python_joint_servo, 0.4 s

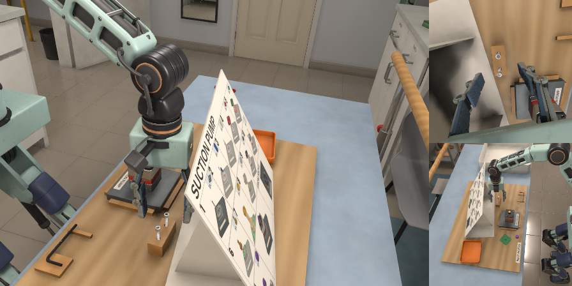R joints 21 37 12 85 -8 59 -107, 576 -123 89, 0 1 -100, -99 -16 -1, 74. Torso joints 279. Base. Camera 778 -587 569, -20 82 -54, 96 27 6
arm.servo_j([0.368, 0.650, 0.210, 1.477, -0.136, 1.027, -1.864])
arm.gripper.move(0.074)
torso.move(0.279)
base.move(0.000, 0.000, 0.000)

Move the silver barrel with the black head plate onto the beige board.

arm.servo_j([0.370, 0.627, 0.214, 1.465, -0.132, 1.062, -1.866])
